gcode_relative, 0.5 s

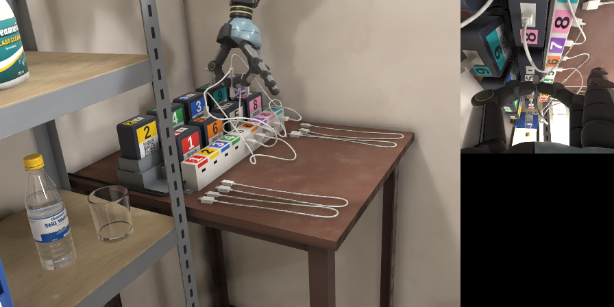R 750 -306 165, 4 36 -93, -99 12 0, 4, tips 0 -18 158, 30 108 170, 0 10 160, -30 126 156. Base. Camera 191 822 484, 43 -82 -37, -90 -43 -9

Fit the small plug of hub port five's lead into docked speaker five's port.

G91 G1 X13.0 Y2.7 Z-10.9 A-0.5 B-2.7 C-1.2 S0.0
